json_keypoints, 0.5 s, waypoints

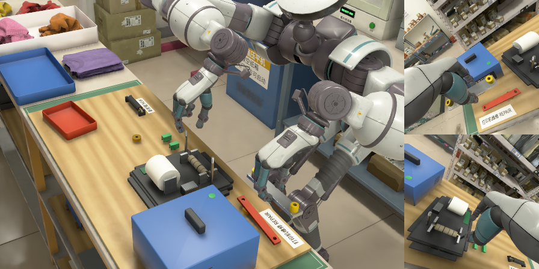R 672 96 1019, 4 -1 -100, 99 -10 4, 22, tips 21 28 153, 22 88 155, 8 53 92. L 652 442 1034, 0 0 -100, -100 1 0, 25, tips 21 -35 156, 31 -81 157, 4 -81 157. Base. Camera 1303 1100 1815, -46 -68 -57, -84 54 3
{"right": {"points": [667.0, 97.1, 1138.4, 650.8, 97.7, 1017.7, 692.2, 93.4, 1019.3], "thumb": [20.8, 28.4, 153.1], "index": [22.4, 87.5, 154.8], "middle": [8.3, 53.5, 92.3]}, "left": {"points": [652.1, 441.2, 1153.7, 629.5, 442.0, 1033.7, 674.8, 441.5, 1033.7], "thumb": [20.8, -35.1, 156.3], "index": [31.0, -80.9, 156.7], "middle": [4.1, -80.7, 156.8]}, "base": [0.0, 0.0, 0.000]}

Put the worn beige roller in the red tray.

{"right": {"points": [668.3, 144.8, 1054.6, 652.4, 146.4, 933.8, 694.2, 142.7, 935.6], "thumb": [21.0, 27.7, 153.1], "index": [21.9, 86.7, 154.7], "middle": [8.0, 53.5, 92.6]}, "left": {"points": [651.4, 440.2, 1154.3, 636.3, 440.9, 1034.3, 666.9, 440.6, 1034.3], "thumb": [21.1, -72.9, 144.1], "index": [30.3, -63.8, 151.9], "middle": [5.7, -62.5, 149.4]}, "base": [0.2, -0.2, 0.000]}
